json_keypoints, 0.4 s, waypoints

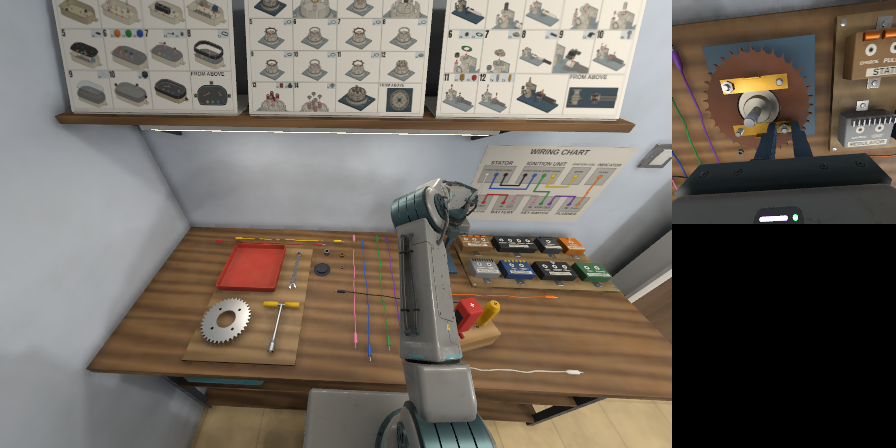R 659 -226 99, -1 0 -100, -1 -100 0, 20. Base. Head 2 41. Camera 8 153 760, 75 3 -66, 4 -100 0
{"arm": {"points": [659.9, -225.6, 218.8, 659.3, -206.1, 98.7, 658.8, -246.2, 98.9]}, "base": [0.0, 0.0, 0.000], "head": [0.040, 0.719]}

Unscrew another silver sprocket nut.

{"arm": {"points": [660.0, -226.2, 219.1, 656.4, -216.4, 99.2, 661.8, -235.7, 99.1]}}
